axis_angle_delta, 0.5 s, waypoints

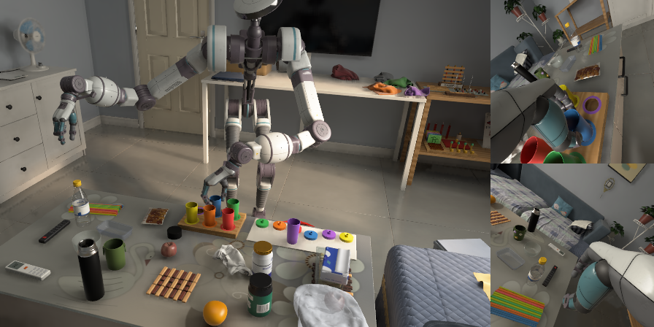R 520 -852 354, 7 -1 -100, 96 -25 7, 27, tips 21 25 153, 22 90 154, 9 54 93. L 629 -192 102, 1 0 -100, -40 92 -1, 45, tips 21 -23 153, 30 -89 155, 6 -89 154. Camera 2145 -167 967, -91 7 -41, 6 100 3

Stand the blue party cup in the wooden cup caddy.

right position: 0.0 0.0 0.0; rotation: -0.11 -0.92 -0.38 0.4; thumb: 0.0 0.0 0.0; index: 0.0 0.0 0.0; middle: 0.0 -0.1 0.0
left position: 0.0 0.0 -0.3; rotation: 0.53 0.02 0.85 0.5; gripper: 4.9; thumb: 0.0 0.3 0.0; index: 0.0 -0.2 0.0; middle: 0.0 -0.2 0.0
